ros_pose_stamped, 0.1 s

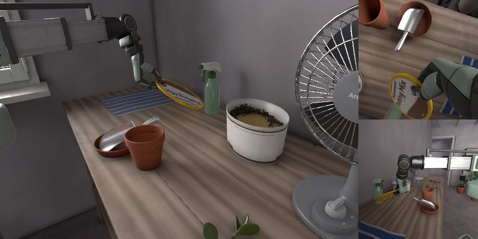R 351 633 159, 76 34 -56, -46 -33 -83, 0, tips 16 41 124, 20 54 125, 5 50 125, -13 46 120. Camera 644 -182 390, -25 88 -41, 97 24 -6
pose: {position: {x: 0.3506, y: 0.6335, z: 0.1595}, orientation: {x: -0.765, y: 0.439, z: -0.278, w: 0.380}}
gripper: {position: 0.0000}
thumb: {thumb_x: 0.0164, thumb_y: 0.0406, thumb_z: 0.1238}
index: {index_x: 0.0204, index_y: 0.0540, index_z: 0.1253}
middle: {middle_x: 0.0047, middle_y: 0.0504, middle_z: 0.1250}
ring: {ring_x: -0.0126, ring_y: 0.0463, ring_z: 0.1204}

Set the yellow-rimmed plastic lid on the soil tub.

pose: {position: {x: 0.3196, y: 0.6077, z: 0.1676}, orientation: {x: -0.787, y: 0.330, z: -0.342, w: 0.393}}
thumb: {thumb_x: 0.0194, thumb_y: 0.0794, thumb_z: 0.1008}
index: {index_x: 0.0194, index_y: 0.0299, index_z: 0.1123}
middle: {middle_x: 0.0049, middle_y: 0.0379, middle_z: 0.1179}
ring: {ring_x: -0.0110, ring_y: 0.0428, ring_z: 0.1186}
